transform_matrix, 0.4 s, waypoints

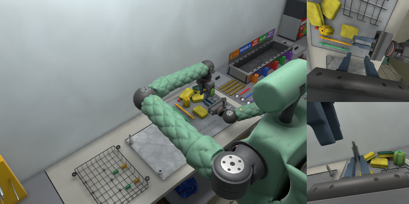R 702 -316 967, 100 0 -1, 0 -100 0, 15. L 685 -284 1043, -1 1 -100, -100 -1 1, 40. Base. Camera -216 740 2171, 62 -43 -66, -61 -79 -6
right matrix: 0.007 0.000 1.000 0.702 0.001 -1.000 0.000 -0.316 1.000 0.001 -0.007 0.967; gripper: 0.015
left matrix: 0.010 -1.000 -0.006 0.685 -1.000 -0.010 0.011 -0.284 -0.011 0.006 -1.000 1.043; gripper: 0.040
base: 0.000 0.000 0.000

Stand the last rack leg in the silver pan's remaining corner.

right matrix: 0.008 0.001 1.000 0.702 0.002 -1.000 0.001 -0.316 1.000 0.002 -0.008 0.965; gripper: 0.000
left matrix: 0.010 -1.000 -0.004 0.710 -1.000 -0.010 0.002 -0.317 -0.002 0.004 -1.000 1.013
